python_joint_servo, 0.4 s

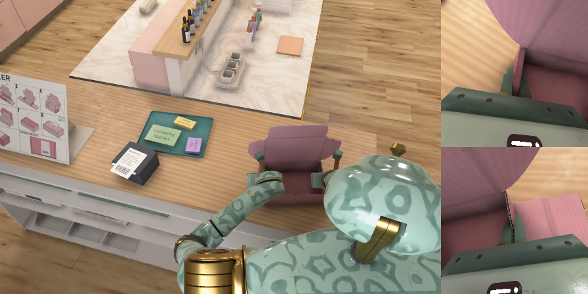R joints 66 33 -88 105 47 -89 108, 541 -121 18, 63 -1 -78, -1 -100 0, 3. L joints 38 17 -52 103 32 -100 84, 542 87 24, 65 1 -76, 1 -100 -1, 9. Torso joints 300. Base. Camera -141 220 1007, 64 1 -76, -1 -100 -2
right.servo_j([1.159, 0.570, -1.530, 1.834, 0.823, -1.551, 1.892])
right.gripper.move(0.003)
left.servo_j([0.659, 0.298, -0.901, 1.800, 0.551, -1.743, 1.469])
left.gripper.move(0.009)
torso.move(0.300)
base.move(0.000, 0.000, 0.000)

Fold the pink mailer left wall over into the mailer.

right.servo_j([1.158, 0.575, -1.530, 1.855, 0.817, -1.567, 1.896])
right.gripper.move(0.016)
left.servo_j([0.658, 0.296, -0.897, 1.797, 0.560, -1.748, 1.465])
left.gripper.move(0.000)
torso.move(0.298)
